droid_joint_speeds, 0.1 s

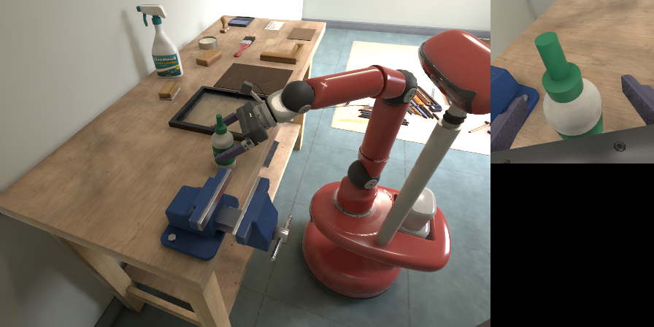R joints -32 -5 13 90 -22 35 -154, 468 356 966, 77 46 -44, 51 -86 0, 110. Torso joints 178. Camera 191 828 1424, 29 -65 -71, -93 -36 -5

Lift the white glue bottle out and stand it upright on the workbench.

[-0.05, -0.30, -0.02, 0.07, 0.13, 0.22, -0.09, 0.00, 0.000]
